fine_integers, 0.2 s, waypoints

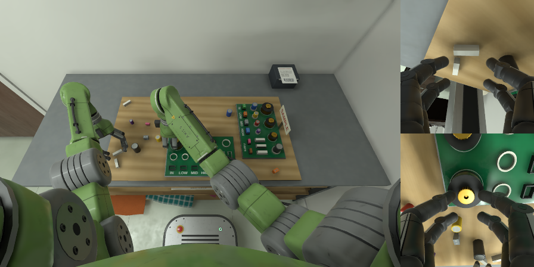R 457 121 64, 0 7 -100, -100 2 0, 30, tips 19 -23 147, 18 23 147, -18 23 147, -18 -23 147. L 407 350 57, -37 -24 -90, 54 -84 0, 52, tips 18 34 146, 18 -34 147, -18 -34 147, -18 34 147. Base. Head 0 60. Camera 100 3 740, 50 0 -87, 0 -100 0
45651,12092,6391,-21669,22111,736,3030,1854,-2314,14683,1842,2315,14653,-1842,2299,14661,-1842,-2274,14677,40741,34986,5671,28228,8275,-6487,5167,1817,3381,14632,1842,-3386,14654,-1842,-3402,14661,-1842,3369,14677,0,0,0,15,10493

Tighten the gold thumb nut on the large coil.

44803,11867,6320,-26491,16284,891,2995,1853,-2311,14688,1842,2280,14644,-1842,2239,14672,-1842,-2335,14662,40719,34966,5677,28230,8276,-6485,5132,1817,3399,14629,1842,-3355,14649,-1842,-3377,14658,-1842,3424,14670,2,-2,3,17,10493
